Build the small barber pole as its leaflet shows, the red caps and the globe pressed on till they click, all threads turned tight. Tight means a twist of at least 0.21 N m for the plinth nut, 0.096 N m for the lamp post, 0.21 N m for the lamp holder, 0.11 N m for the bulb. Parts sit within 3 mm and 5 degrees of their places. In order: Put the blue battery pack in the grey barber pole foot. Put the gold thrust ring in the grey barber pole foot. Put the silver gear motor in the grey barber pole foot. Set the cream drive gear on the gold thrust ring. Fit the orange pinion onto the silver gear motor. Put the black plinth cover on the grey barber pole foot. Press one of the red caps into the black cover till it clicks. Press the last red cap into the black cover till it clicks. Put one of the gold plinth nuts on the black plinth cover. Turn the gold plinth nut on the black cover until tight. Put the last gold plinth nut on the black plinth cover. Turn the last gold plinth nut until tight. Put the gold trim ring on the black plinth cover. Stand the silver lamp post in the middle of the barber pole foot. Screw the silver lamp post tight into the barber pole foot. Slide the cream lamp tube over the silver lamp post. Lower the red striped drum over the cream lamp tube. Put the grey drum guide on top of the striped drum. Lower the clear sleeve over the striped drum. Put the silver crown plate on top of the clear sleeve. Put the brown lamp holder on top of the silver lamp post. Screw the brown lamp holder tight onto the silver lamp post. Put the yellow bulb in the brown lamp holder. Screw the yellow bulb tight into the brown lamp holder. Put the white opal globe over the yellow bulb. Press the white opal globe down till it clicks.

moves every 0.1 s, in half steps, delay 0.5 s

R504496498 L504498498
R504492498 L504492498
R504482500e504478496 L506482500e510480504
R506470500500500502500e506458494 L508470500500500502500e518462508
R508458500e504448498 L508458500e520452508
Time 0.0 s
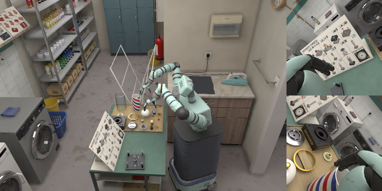C535 R485813708500600500404500472081t513490603i518589604m503590605e565773762 L495787613500600500596500528081t513510603i518411604m503410605e552756554

R508450500e498448500 L508452500e518450510
R504444500e494450502 L504444498e516450512
R500452498e492454504 L500450498e512454510
R500458498e492458506 L500458498e510456508
R502458498e494460506 L502460498e510458506
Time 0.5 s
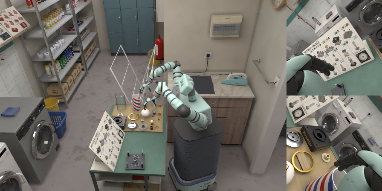C535 R486809708500600500404500472081t513490603i518589604m503590605e566768761 L495782613499600500596501528081t513510603i518411604m503410605e555751555

R502456498e494460506 L502458498e510458506
R502456498e494462506 L504456498e510458506
R504460498e494464506 L504460498e508460506
R504460498e492468506 L502462498e506462506
R502460500e492468506 L500462496e506462504
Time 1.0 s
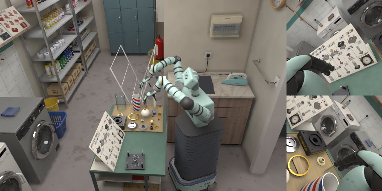C535 R486796708500600500404500472081t513490603i518589604m503590605e566755762 L496769613500600500596500528081t513510603i518411604m503410605e560737558

R500458498e492468506 L500458496e506460506
R502460498e492468506 L502460498e504462504
R502460498e492468506 L504460498e504462504
R502458498e492468506 L502460498e504460506
R502458498e490470506 L502460498e504460506
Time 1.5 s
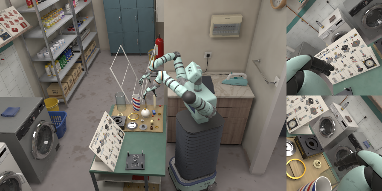C535 R486785708500600500404500472081t513490603i518589604m503590605e565744763 L496758613500600500596500528081t513510603i518411604m503410605e563726560

R502458498e492468506 L502460498e502460506
R502464498e492468504 L502464498e502462504
R502472498500500500500e494468504 L500472498e500466502
R502484498e496478500 L500486496e498480500
R502494498e498490498
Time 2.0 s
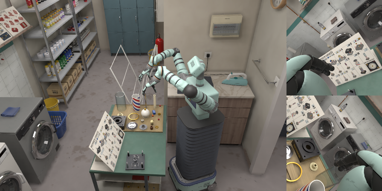C535 R486774708500600500404500472081t513490603i518589604m503590605e563735765 L495748613500600500596500528081t513510603i518411604m503410605e564715561

Re500500498
R502494498500500500500
L504494498500500500500
hold
L508490498500502500500
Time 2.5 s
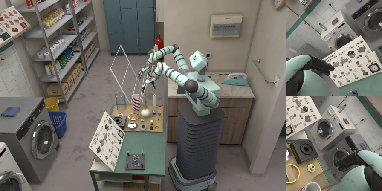C535 R485768708500600500404500472081t513490603i518589604m503590605e562727766 L495741613500600500596500528081t513510603i518411604m503410605e565705561

L526466494494510504500
L560420482484522510500
L604372467470536518500e574472458
L652336451454548530500e602474441
L694324433436552540500e628482433
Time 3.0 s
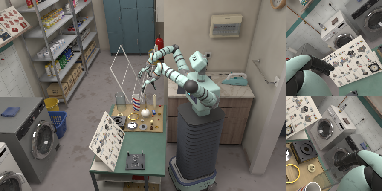C535 R485768708500600500404500472081t513490603i518589604m503590605e561727766 L495741613500600500596500528081t513510603i518411604m503410605e565705561

L721334417420544549500e642498433
L731360407412528555500e642518435
L723396409414512555500e630536443
L693432419424498551500e608544453
L648462437442488538500e578542467
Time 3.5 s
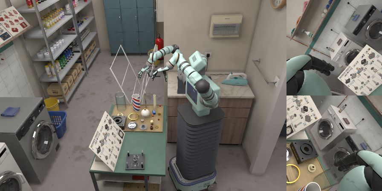C535 R485768708500600500404500472081t513490603i518589604m503590605e562727766 L520711604477594475597522494081t513510603i518411604m503410605e582700552

L592482459464486522500
L538492482484492508500
L506494496496496502500
hold
hold
